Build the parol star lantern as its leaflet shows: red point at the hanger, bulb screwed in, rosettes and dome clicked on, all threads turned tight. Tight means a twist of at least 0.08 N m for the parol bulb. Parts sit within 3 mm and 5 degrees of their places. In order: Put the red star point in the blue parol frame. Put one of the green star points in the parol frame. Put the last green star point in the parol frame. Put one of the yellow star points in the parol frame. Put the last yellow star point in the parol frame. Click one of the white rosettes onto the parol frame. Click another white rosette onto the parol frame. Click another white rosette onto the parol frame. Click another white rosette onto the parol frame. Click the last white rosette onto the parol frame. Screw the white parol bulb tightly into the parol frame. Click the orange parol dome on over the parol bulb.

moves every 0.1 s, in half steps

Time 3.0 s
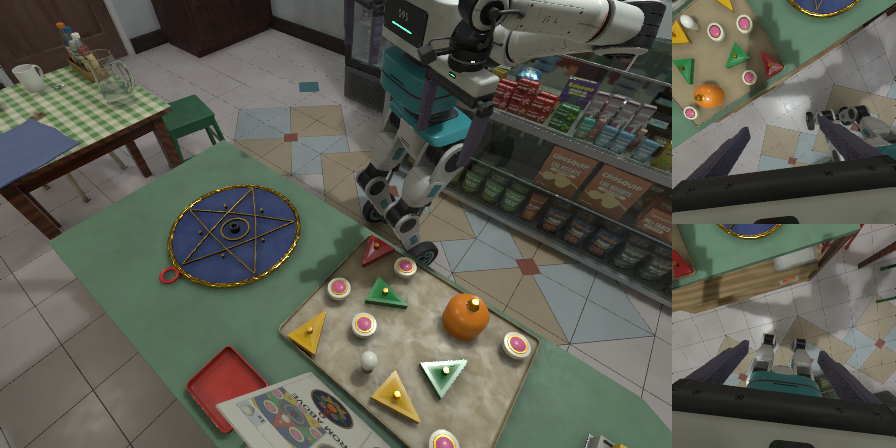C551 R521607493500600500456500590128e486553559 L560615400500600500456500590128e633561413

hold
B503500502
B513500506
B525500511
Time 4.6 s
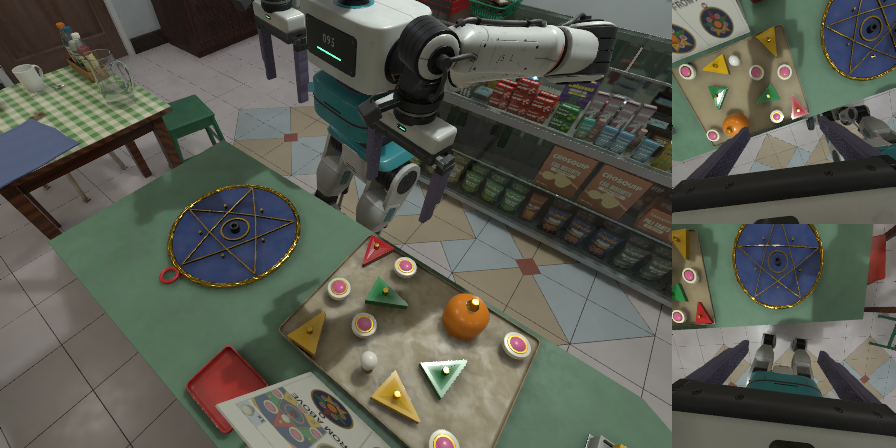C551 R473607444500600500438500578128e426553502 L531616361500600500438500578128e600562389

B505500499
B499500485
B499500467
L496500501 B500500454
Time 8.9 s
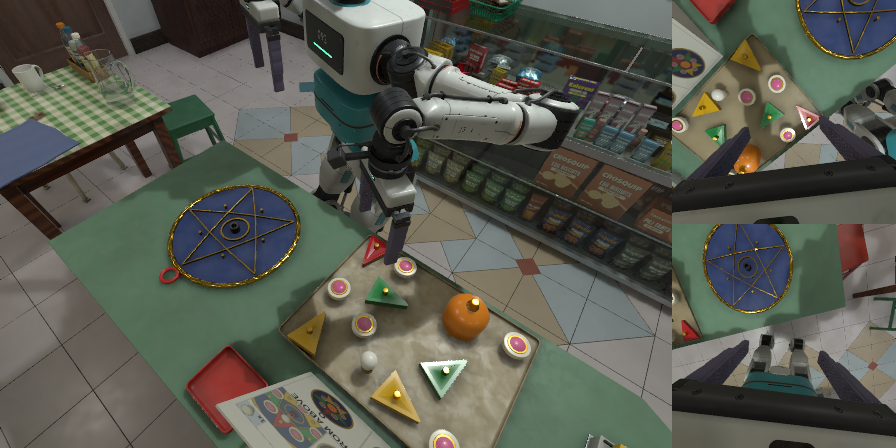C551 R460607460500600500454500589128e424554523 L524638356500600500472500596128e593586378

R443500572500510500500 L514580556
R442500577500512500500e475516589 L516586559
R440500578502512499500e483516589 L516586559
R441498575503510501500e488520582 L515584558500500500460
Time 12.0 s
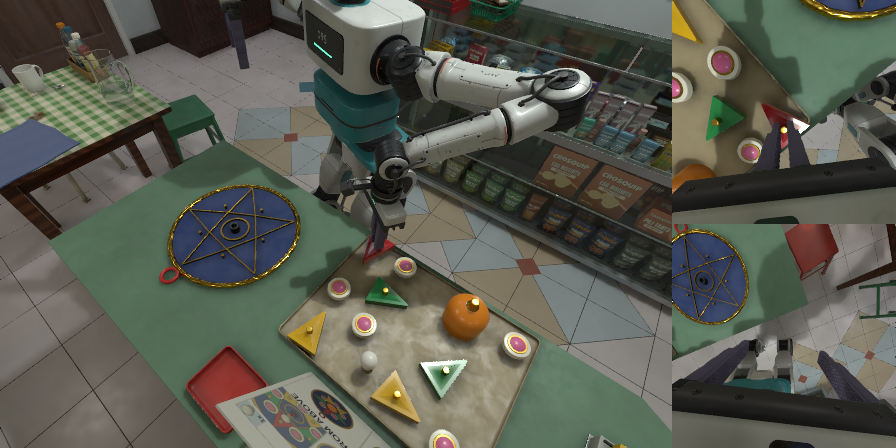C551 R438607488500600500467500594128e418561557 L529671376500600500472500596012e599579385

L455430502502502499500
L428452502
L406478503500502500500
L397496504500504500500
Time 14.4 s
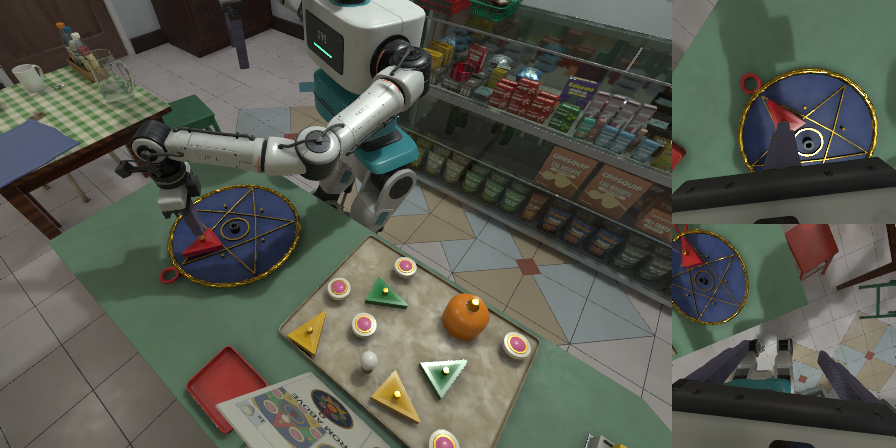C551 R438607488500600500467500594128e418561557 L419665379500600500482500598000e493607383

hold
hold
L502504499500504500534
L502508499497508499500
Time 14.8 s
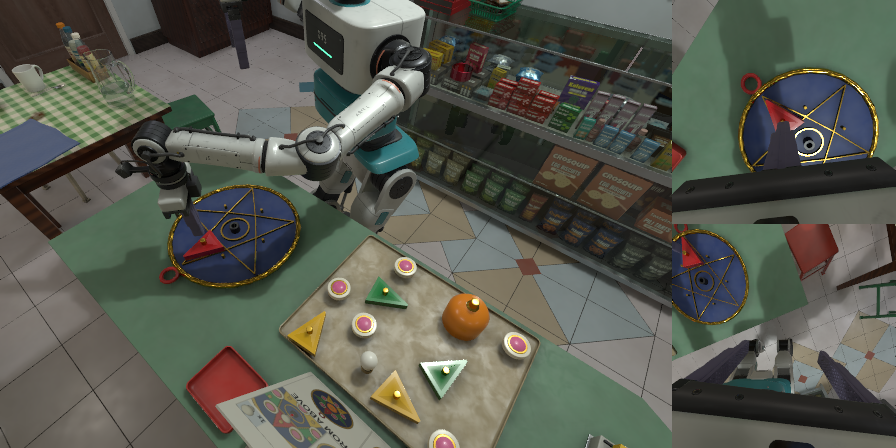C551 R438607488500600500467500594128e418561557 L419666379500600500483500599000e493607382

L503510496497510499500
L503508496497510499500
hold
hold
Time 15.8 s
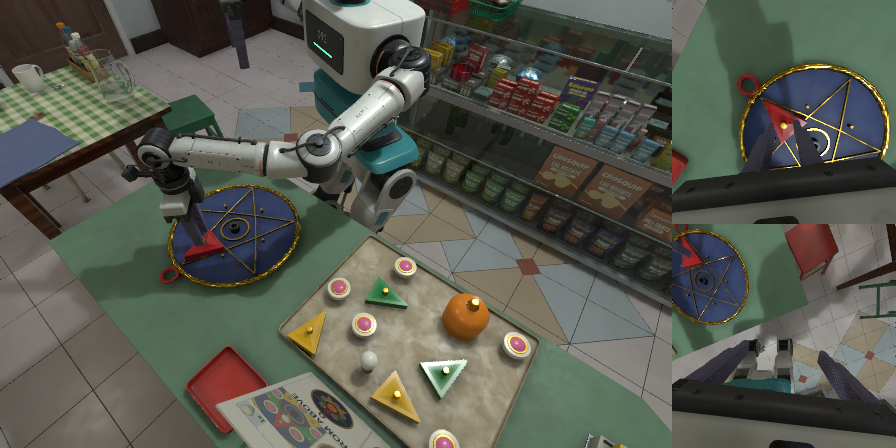C551 R438607488500600500467500594128e418561557 L419671379501600498489502599034e494609383

L500526500
L500514500
L500508500
hold
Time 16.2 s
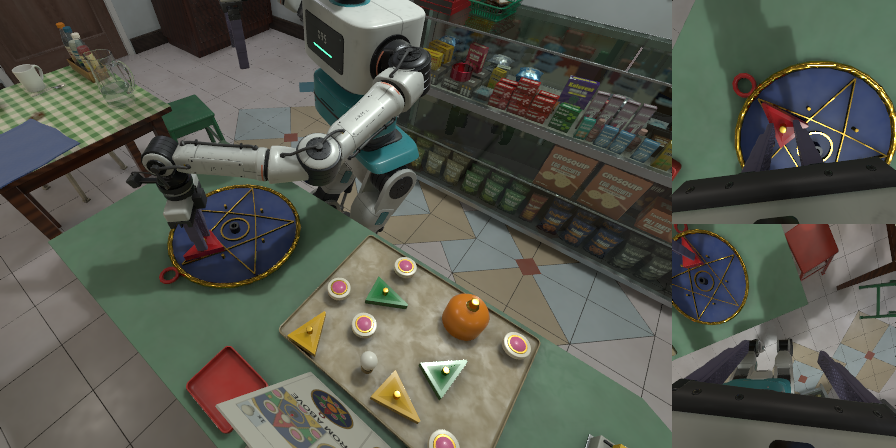C551 R438607488500600500467500594128e418561557 L419674379501600498489502599034e494611383

hold
L500500500500500500466
hold
hold
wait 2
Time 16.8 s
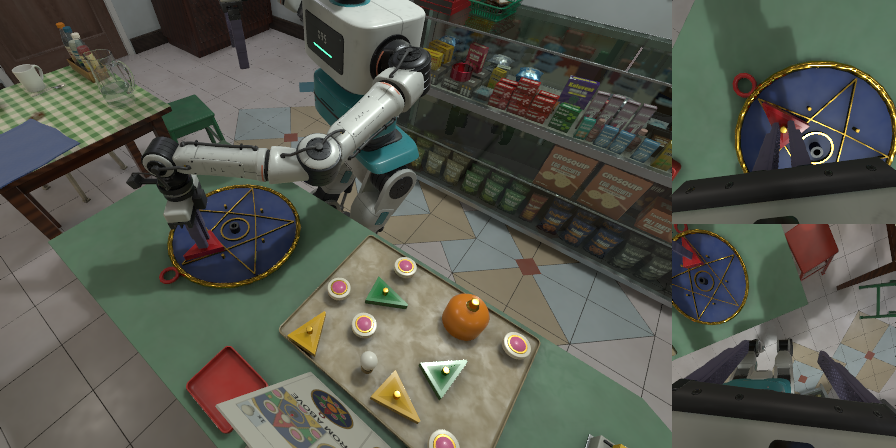C551 R438607488500600500467500594128e418561557 L419675379501600498489502599013e494611383

hold
L500496500
L500478500
L500458500
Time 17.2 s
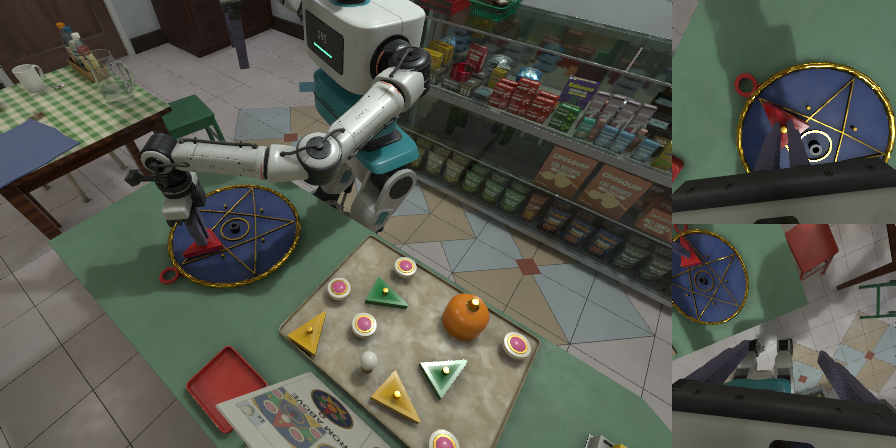C551 R438607488500600500467500594128e418561557 L419671379500600498489502599012e494611383

L498450501501496502500
L498456501503490501500
L499480503502486499500
L497502504503486501500
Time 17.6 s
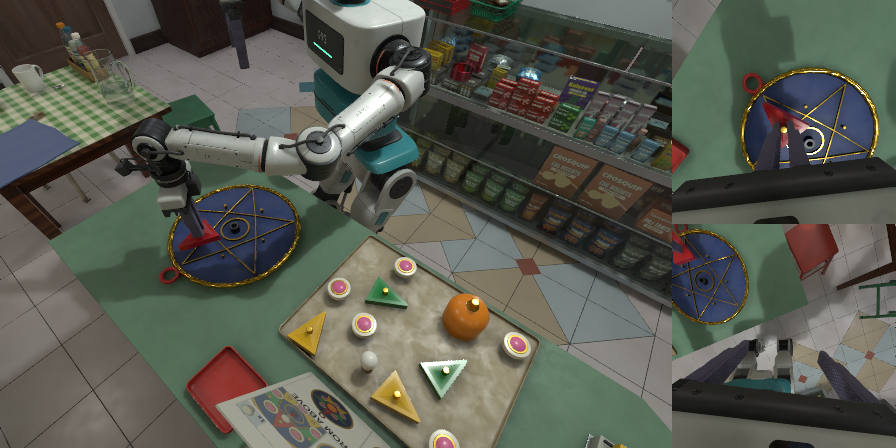C551 R438607488500600500467500594128e418561557 L419664379500600499481501598012e493607382

L496508502503490501500
hold
hold
hold
L502520499
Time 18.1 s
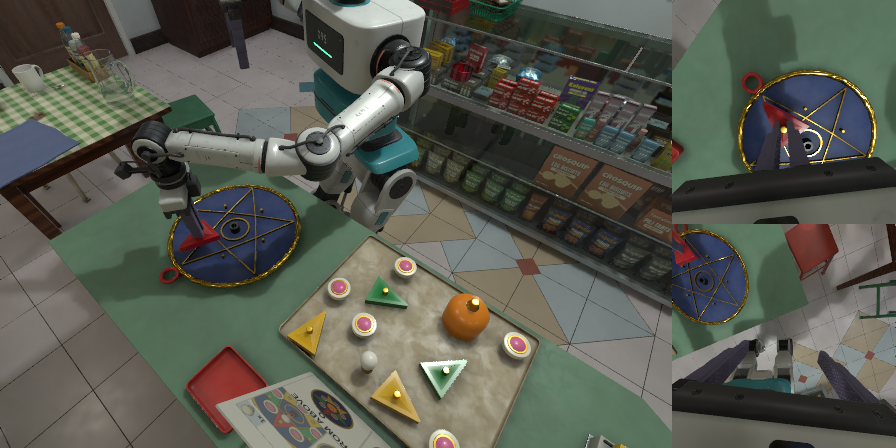C551 R438607488500600500467500594128e418561557 L419665379500600500478500598012e493608383

L501538497
L501542497
L500534500498502501500
L500524500
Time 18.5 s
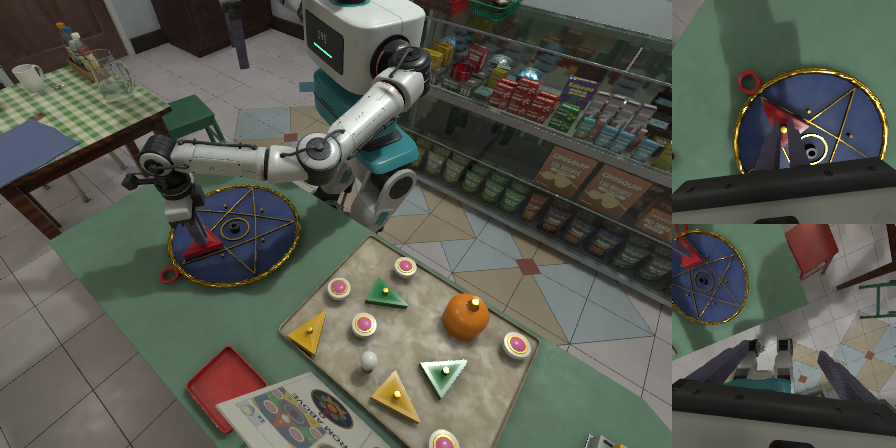C551 R438607488500600500467500594128e418561557 L419673379500600500479500598012e494612383

L500516500
L500512500
L500510500
L500506500
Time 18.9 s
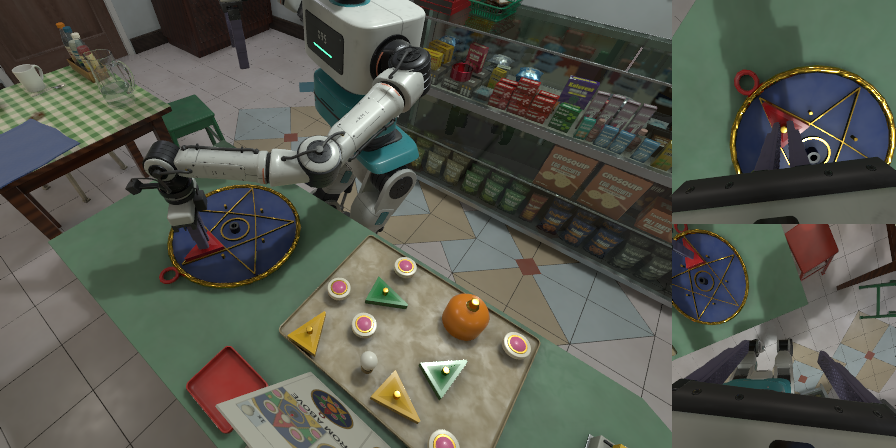C551 R438607488500600500467500594128e418561557 L419676379500600500479500598012e494613383

hold
hold
L500502500502500499518
hold
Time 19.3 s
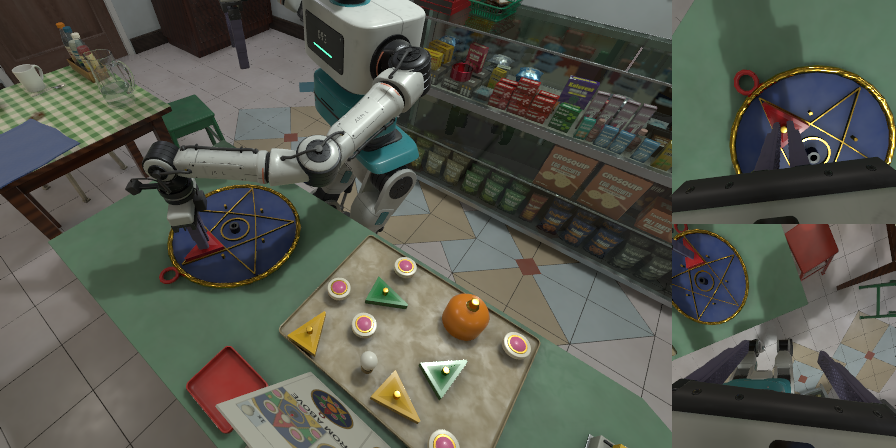C551 R438607488500600500467500594128e418561557 L419676379500600500479500598012e494613384

L500502500500500500500
hold
hold
hold
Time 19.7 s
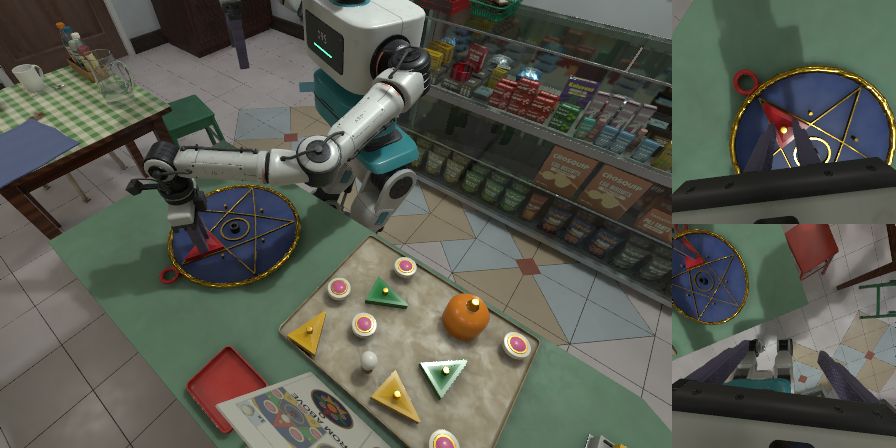C551 R438607488500600500467500594128e418561557 L419677379500600500479500598030e494613384

L500486500500500500504
L502460499e501478493
L521446493500498500500e521474475
L555452484500496500500
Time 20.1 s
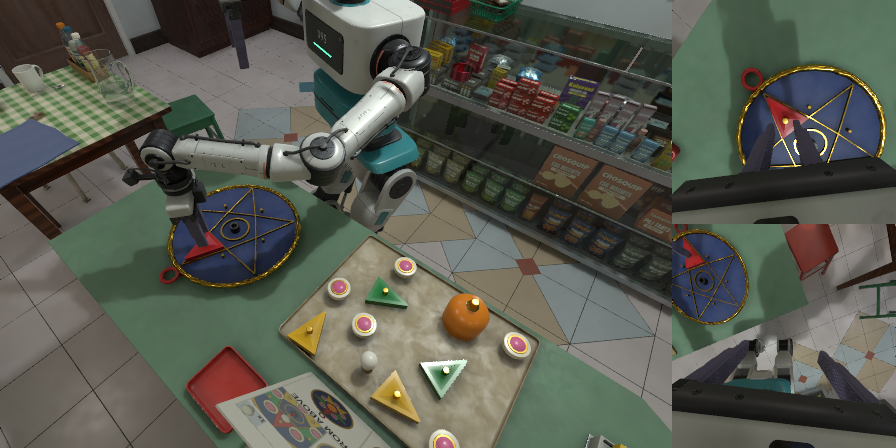C551 R438607488500600500467500594128e418561557 L422668378500600499478501598034e495610381

L584470475502494499500
L597488470502494499500
L602500470502494499500
L602502470502494499500
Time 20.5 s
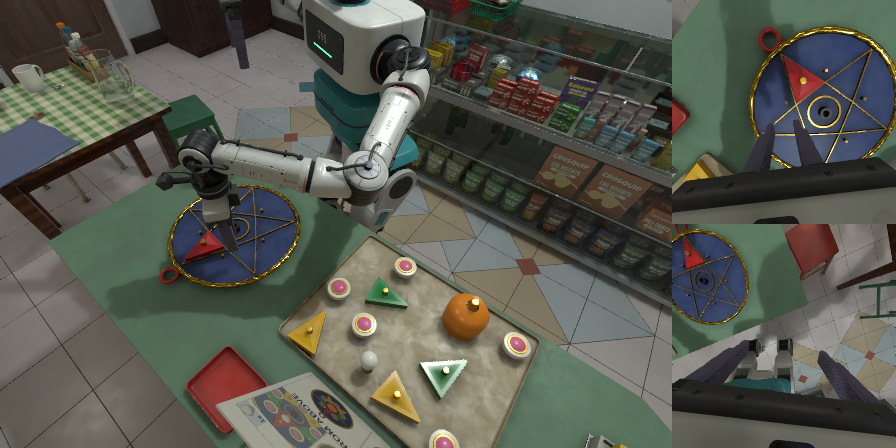C551 R438607488500600500467500594128e418561557 L443665371499600499474501596034e515611369

L602502470502494499500
L599500469501494497500
L599502469501494497500
L602502470502494499500
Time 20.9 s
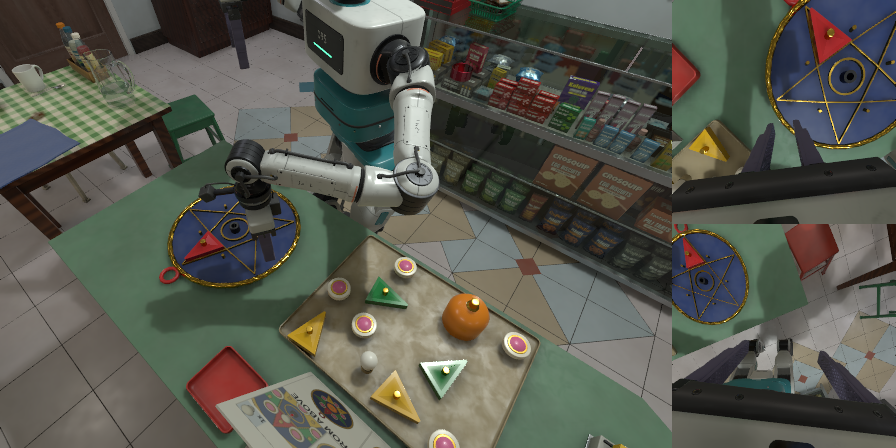C551 R438607488500600500467500594128e418561557 L466666365499600499469501595034e537611363

L604502469502494499500
L601500468502494499500
L599500469501494497500
L600502471501494497500
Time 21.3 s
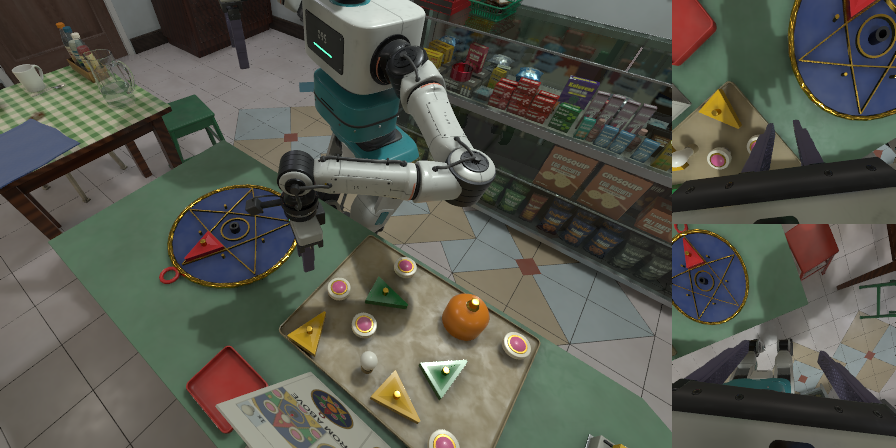C551 R438607488500600500467500594128e418561557 L488666358500600500465500594034e560605363

L600502471500492500500
L601500468500492500500
L601500468502494499500
L599502469502494499500
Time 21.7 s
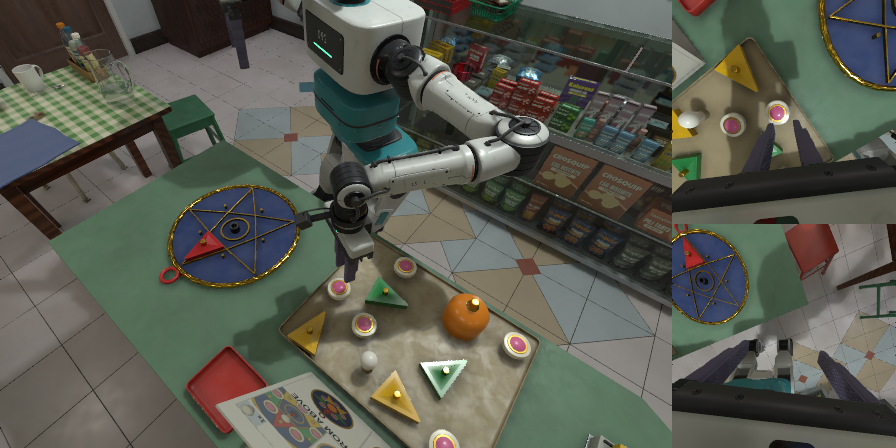C551 R438607488500600500467500594128e418561557 L511666351500600500460500592034e581593370

L597504470500494500500e567452543
L596506471500494500500
L578512476
L551522486499496498500
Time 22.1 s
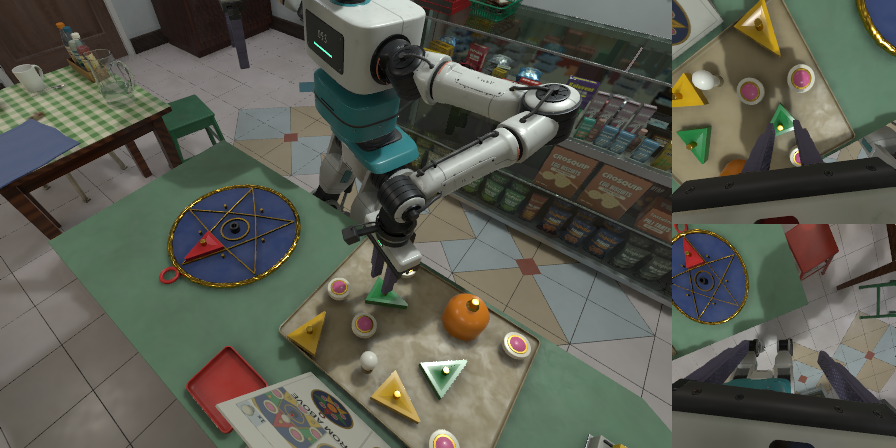C551 R438607488500600500467500594128e418561557 L529668345499600500456500590034e594583379

L526520493499498498500
hold
L502502499
hold
hold
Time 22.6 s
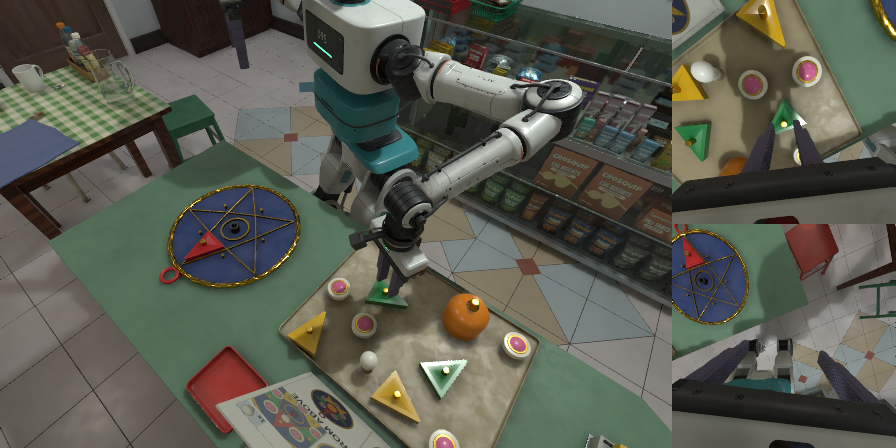C551 R438607488500600500467500594128e418561557 L531670344500600500456500590034e595582380

L497516499
L497530499
L499530498
L500522500
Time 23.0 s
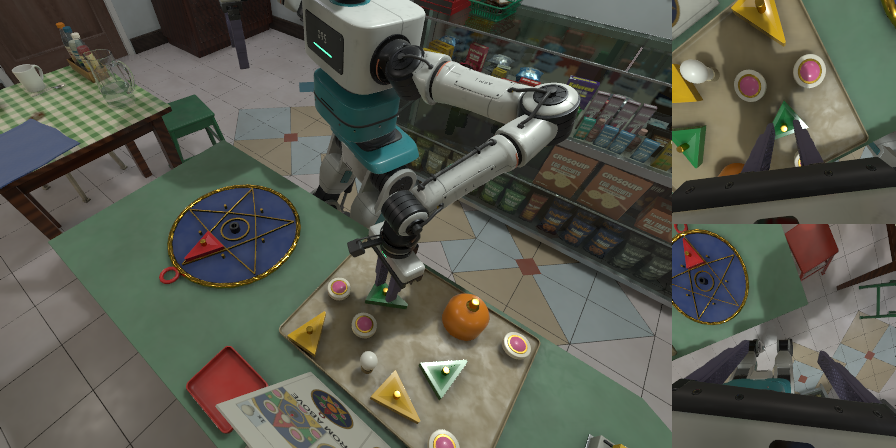C551 R438607488500600500467500594128e418561557 L531676344500600500456500590034e593583379

L500514500
L500508500
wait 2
L500500500500500500466
hold
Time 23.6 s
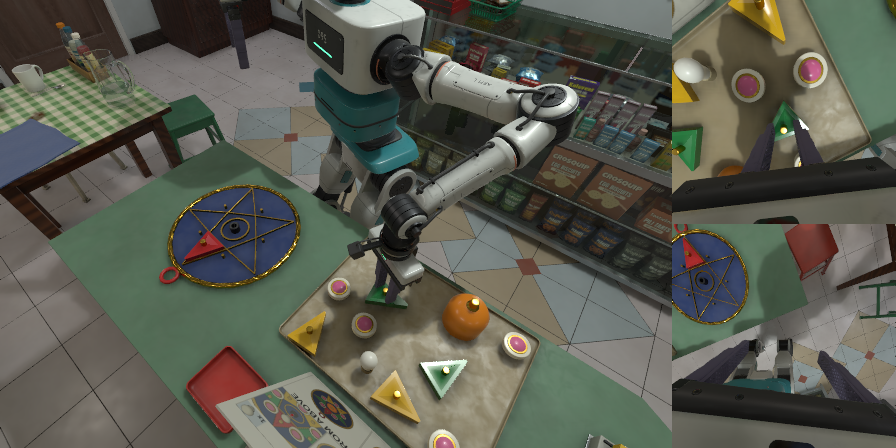C551 R438607488500600500467500594128e418561557 L531677344500600500456500590034e593583378

hold
hold
hold
hold
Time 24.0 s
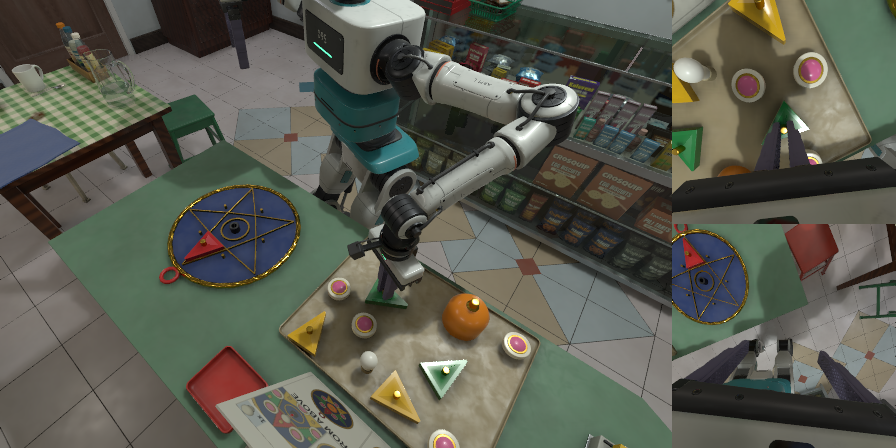C551 R438607488500600500467500594128e418561557 L531678344500600500456500590012e593583378

L500494500
L500472500
L496446500
L477430508500504500500
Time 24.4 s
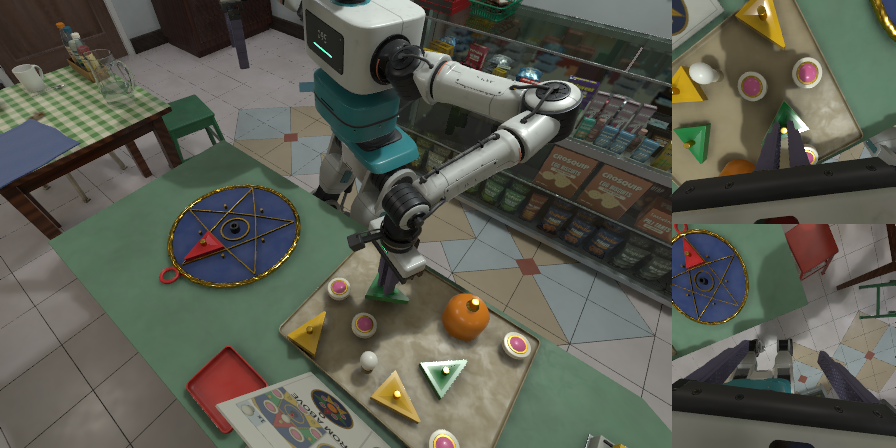C551 R438607488500600500467500594128e418561557 L530669344500600499456500590012e594582379

L455430518502508499500
L428454528502514499500
L406482533500518500500
L398496535500518500500
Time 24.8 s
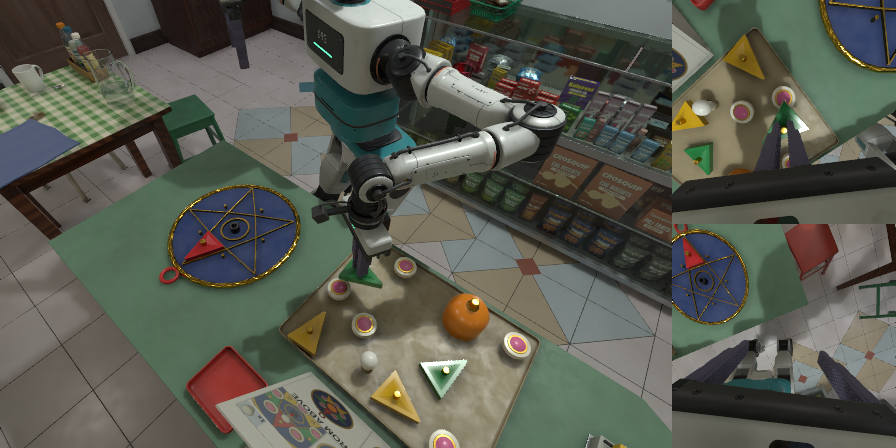C551 R438607488500600500467500594128e418561557 L513661351500600500467500594012e587588374

L397500538500518500500
L399500537500520500500
L399500537500520500500
L398500535501518502500
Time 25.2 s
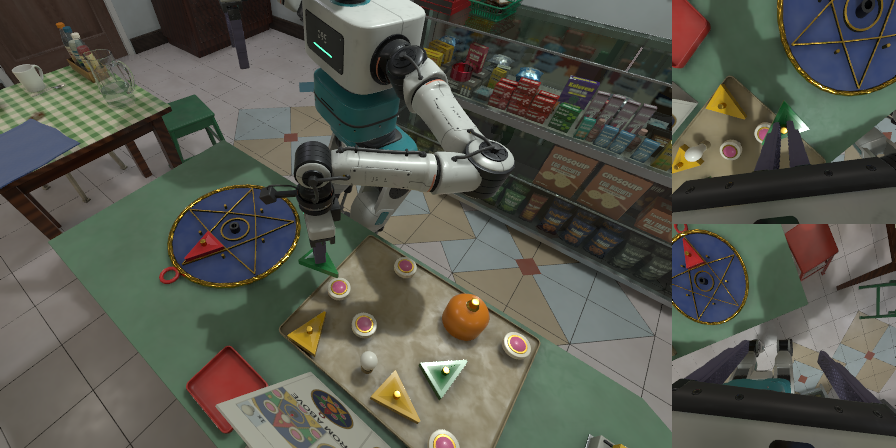C551 R438607488500600500467500594128e418561557 L491661359501600500481500598012e567601365

L399502537501518502500e400540484
L399500537498518501500e395532491
L399500537498520501500e394524498
L399500537500520500500
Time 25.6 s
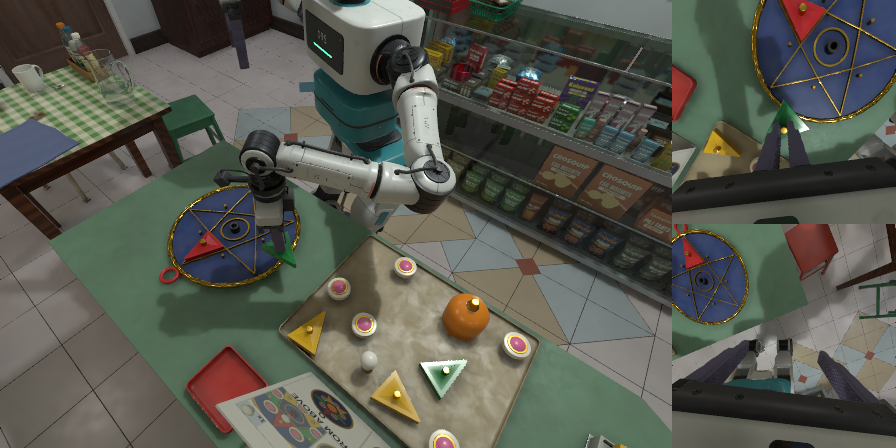C551 R438607488500600500467500594128e418561557 L468661367501600500495500600012e544609362

L401500536501518502500
L403504535499518503500
L410510531499516503500
L435518524498512501500
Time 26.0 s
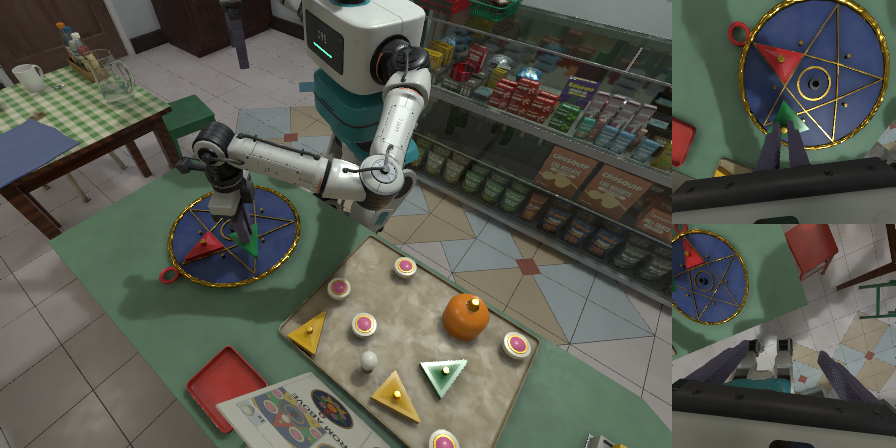C551 R438607488500600500467500594128e418561557 L448662374501600500508500600012e522612367

L464526513499506503500
L486518503499502503500
hold
hold
hold
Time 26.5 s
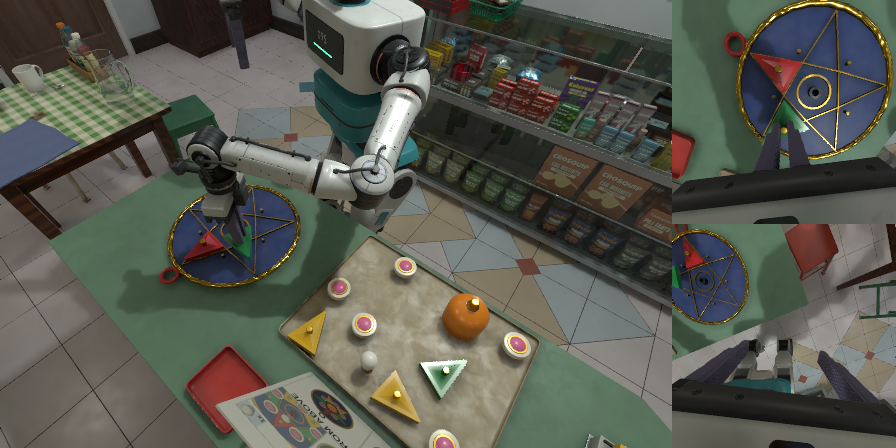C551 R438607488500600500467500594128e418561557 L445665375500600500510500599012e518613368

L500520500
L500540500500502500500
L500542500
L500534500
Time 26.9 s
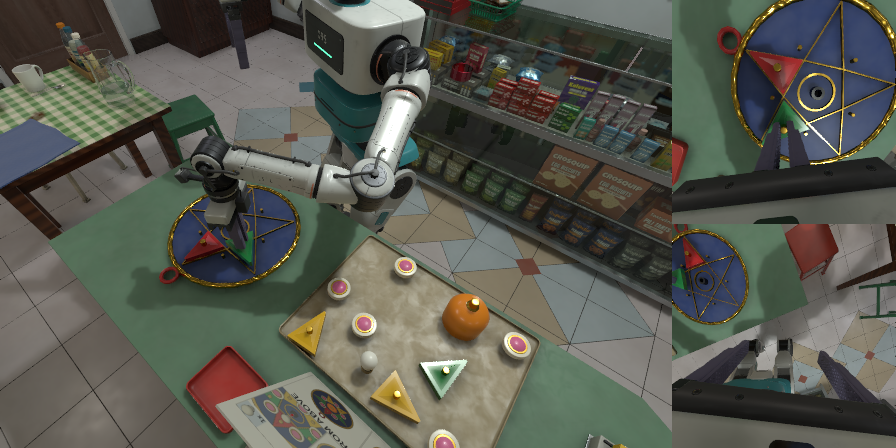C551 R438607488500600500467500594128e418561557 L445672375500600500511500599012e519616369

L500524500
L500516500
L500512500
L500510500
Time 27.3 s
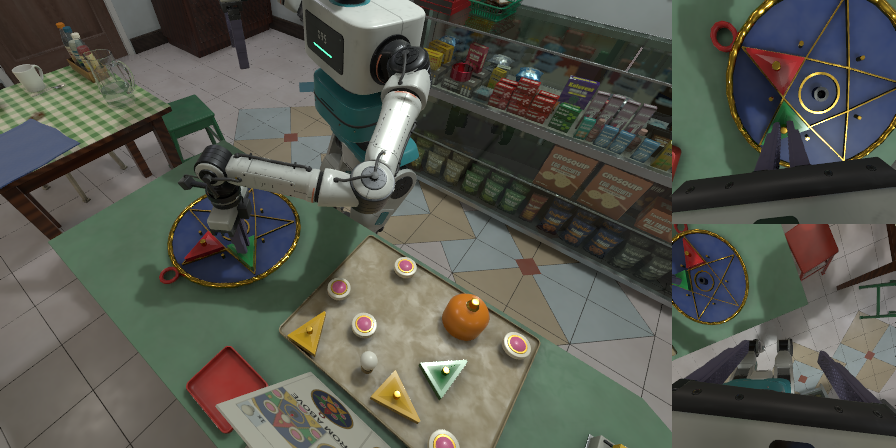C551 R438607488500600500467500594128e418561557 L445676375500600500511500599012e519617369

L500506500
hold
hold
L500502500500500500518
hold
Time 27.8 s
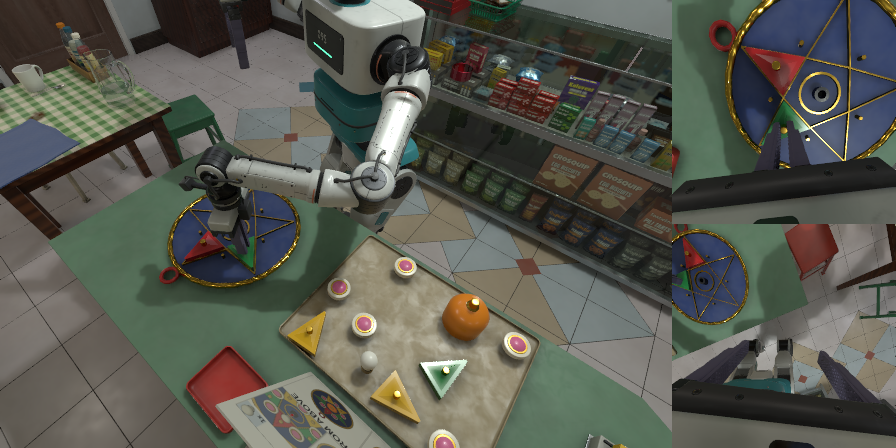C551 R438607488500600500467500594128e418561557 L445677375500600500511500599013e519618369

hold
hold
hold
hold
L500484500500500500504
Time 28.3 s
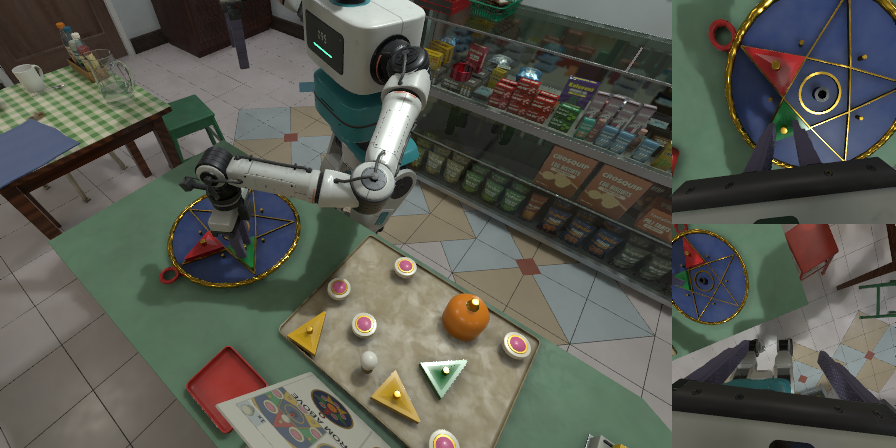C551 R438607488500600500467500594128e418561557 L445677375500600500511500599034e519618369

L502456499
L520442487500502500500
L552450465500506500500
L576468447500510500500e576474472
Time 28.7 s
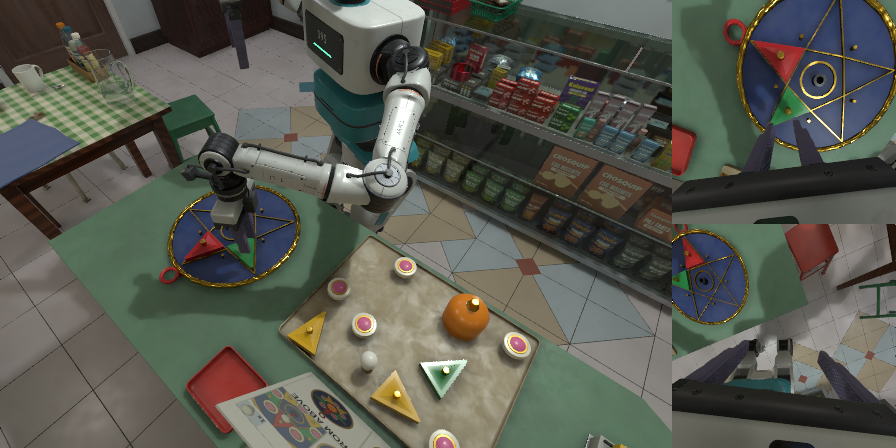C551 R438607488500600500467500594128e418561557 L452666370499600499514501599034e524614366

L588486441502512499500
L590492440502510499500
L590496440502510499500
L590496440499512498500
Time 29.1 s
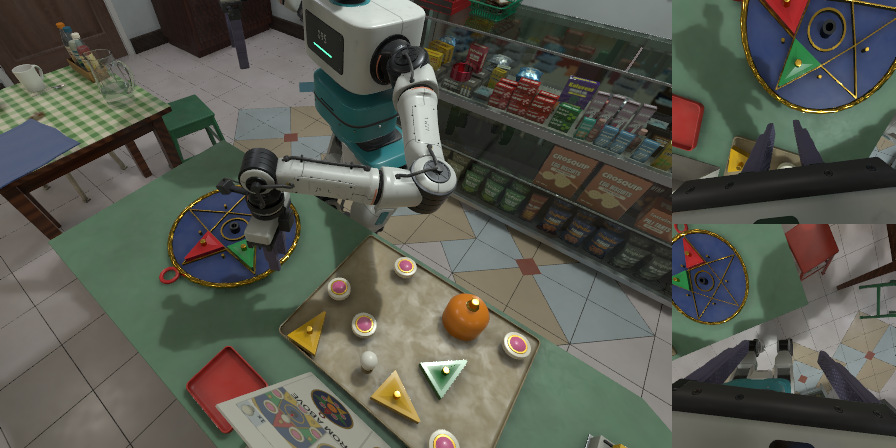C551 R438607488500600500467500594128e418561557 L472664356499600500523500597034e544609362

L592496439499512498500
L590494440500510500500
L590494440502510499500
L590496440500512500500
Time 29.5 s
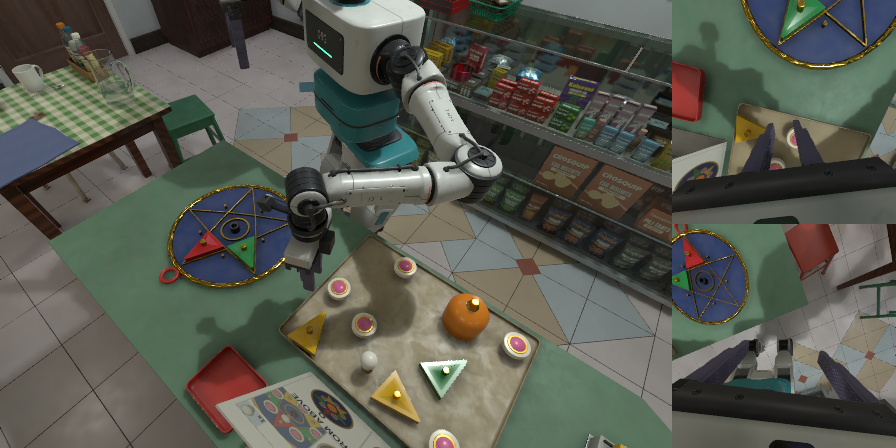C551 R438607488500600500467500594128e418561557 L493663343500600500531500595034e563603364

L592496439499512498500
L592494439499510498500
L590496440500510500500
L590496440500512500500
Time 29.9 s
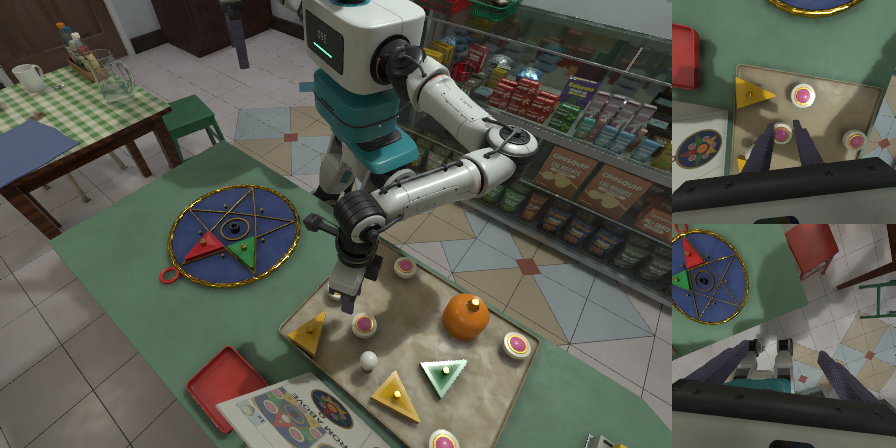C551 R438607488500600500467500594128e418561557 L513662329499600500539500592034e576596368

L590496440499512498500
L590500440499510498500
L590502440500510500500
L590504440500512500500
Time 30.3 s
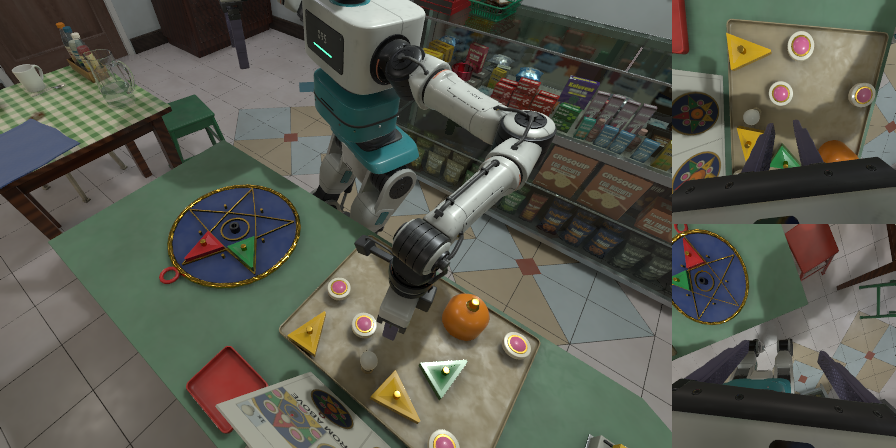C551 R438607488500600500467500594128e418561557 L533662316500600501547500588034e583591371

L590512440499512498500
L588520441497510499500
L585524442497510499500
L570528453499508498500
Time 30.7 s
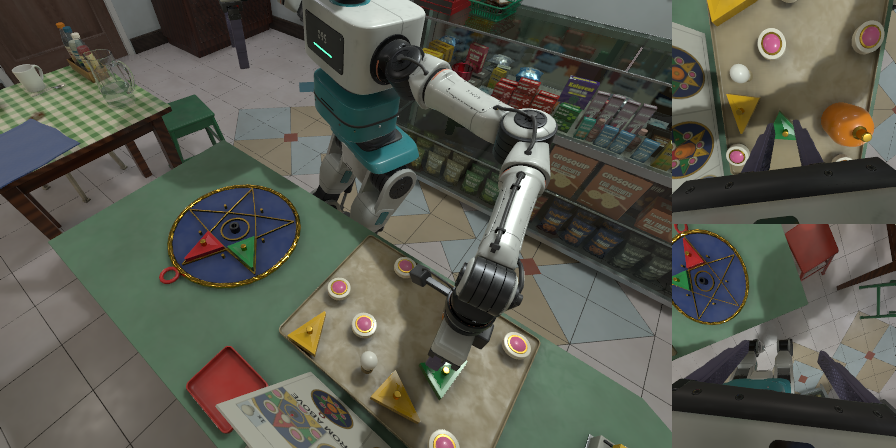C551 R438607488500600500467500594128e418561557 L553666303500600500554500584034e584590371

L543532470500506500500
L521526484
hold
hold
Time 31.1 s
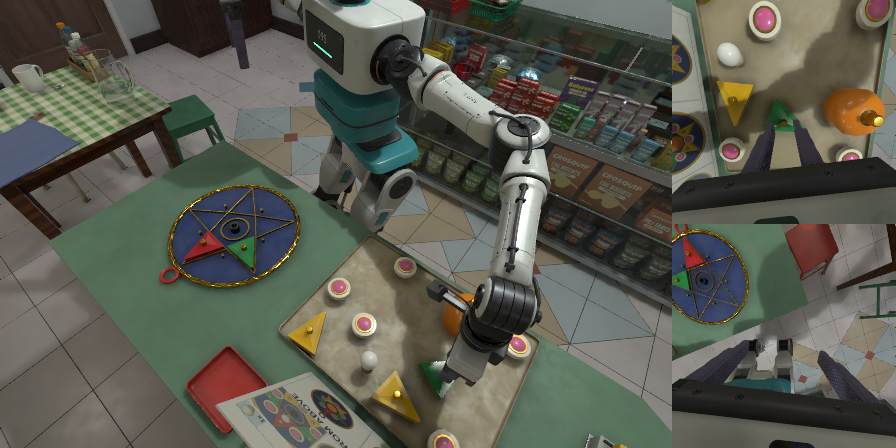C551 R438607488500600500467500594128e418561557 L557670300499600500555500583034e582593370

hold
hold
hold
L499516498
L499530498
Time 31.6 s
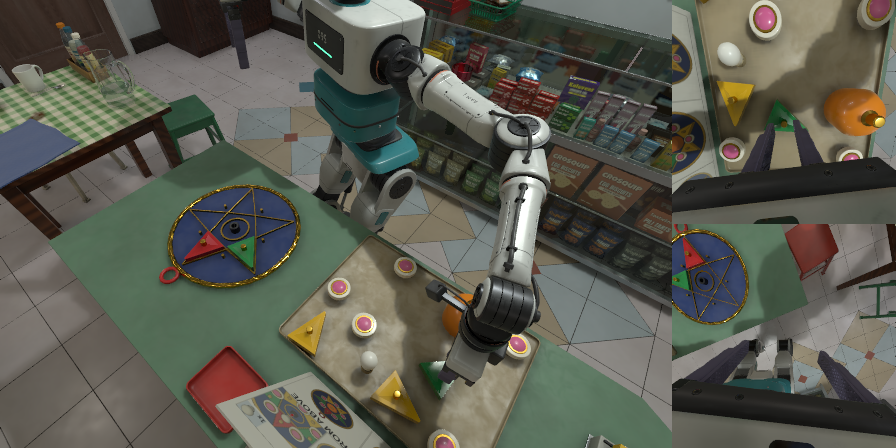C551 R438607488500600500467500594128e418561557 L557672300500600500555500583034e582593370

L498530501
L501522502
L500514500
L500508500
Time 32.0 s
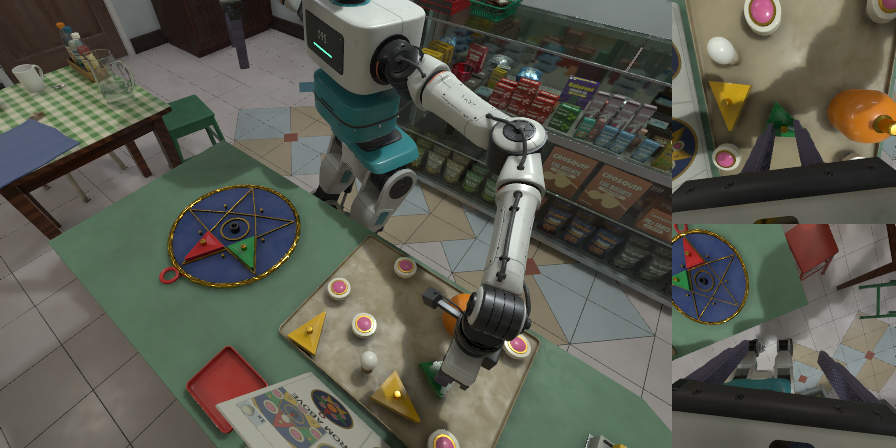C551 R438607488500600500467500594128e418561557 L556677300500600500555500583034e581594370

L500504500
hold
L502500499499500498466
hold
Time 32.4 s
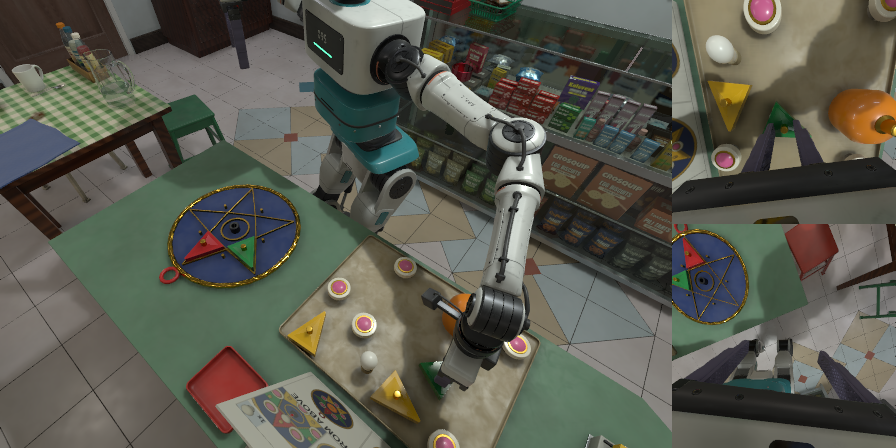C551 R438607488500600500467500594128e418561557 L557677300500600500555500583034e581594370

L500500500
hold
hold
hold
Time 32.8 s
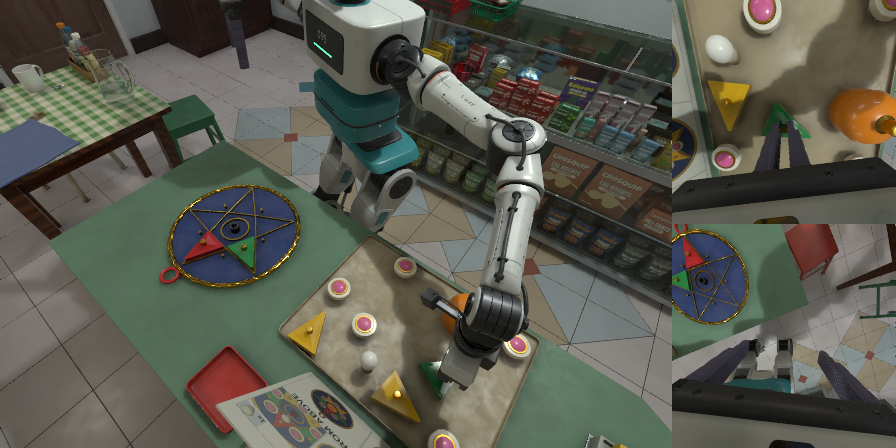C551 R438607488500600500467500594128e418561557 L557677300500600500555500583012e581594370

L500496500
L500472500
L496444502
L481426515501492502500
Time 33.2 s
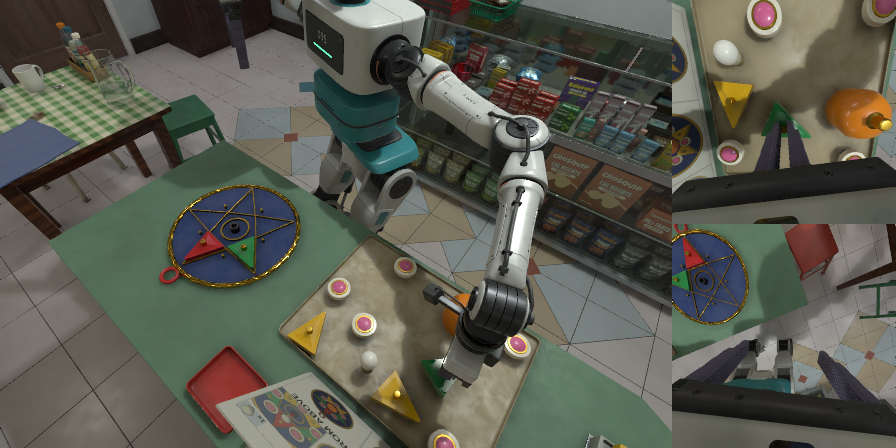C551 R438607488500600500467500594128e418561557 L556671300500600499555500583012e582592370

L460426531501482502500
L440440544500472500500e518494508
L425460555502466499500e507502505
L419476560503464501500
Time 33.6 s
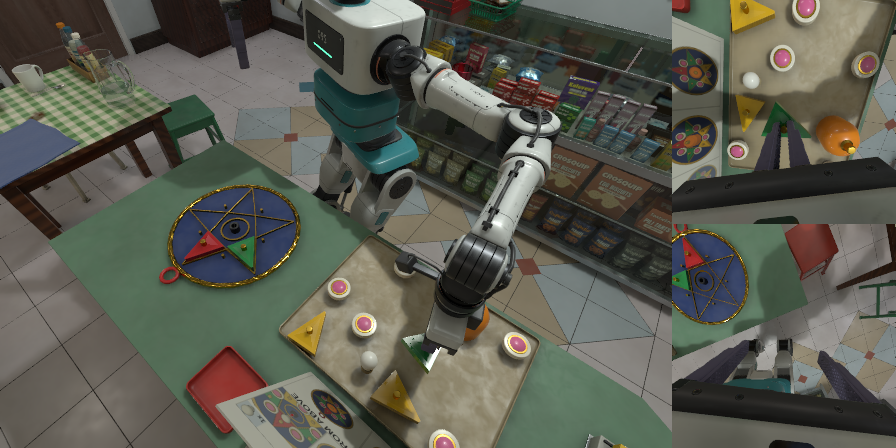C551 R438607488500600500467500594128e418561557 L544658309500600499538501593012e586590372

L418488563503462501500
L417494561501462502500
L418498558501464502500
L419500560503464501500
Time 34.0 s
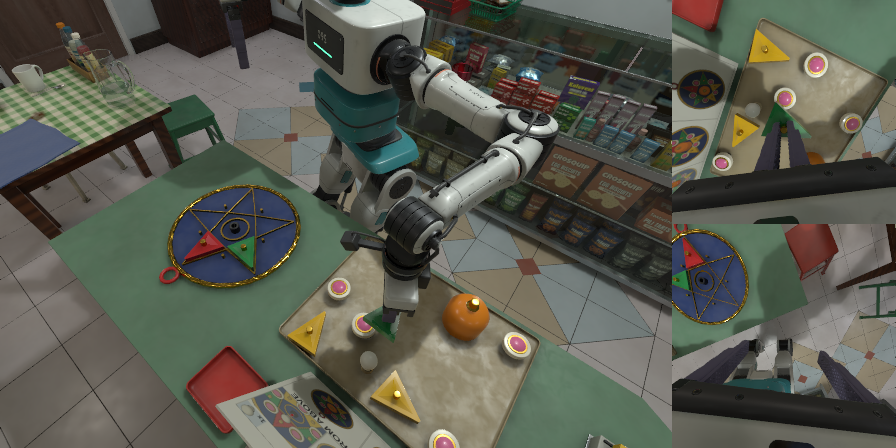C551 R438607488500600500467500594128e418561557 L526656323500600499510501599012e584591371

L417504561503462501500
L419504560501462502500
L421504559500462500500
L419504560502462499500
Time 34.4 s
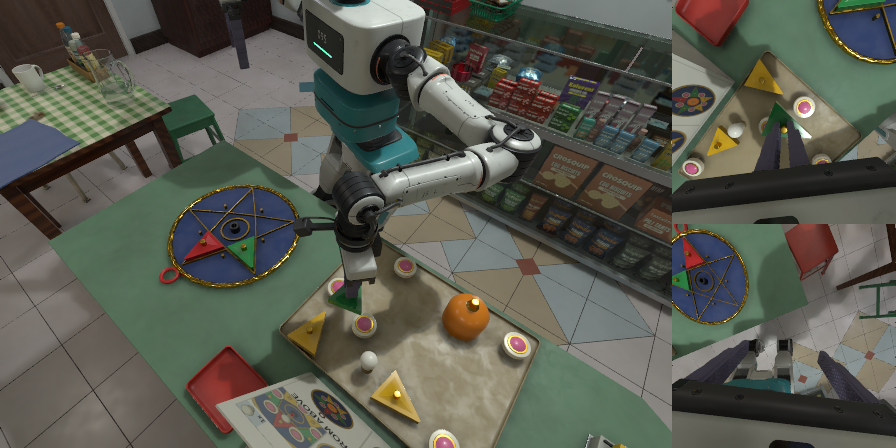C551 R438607488500600500467500594128e418561557 L508657336500600499481501598012e576596367

L419504560503464501500
L419504560501464502500
L419504560500462500500
L419504560500462500500
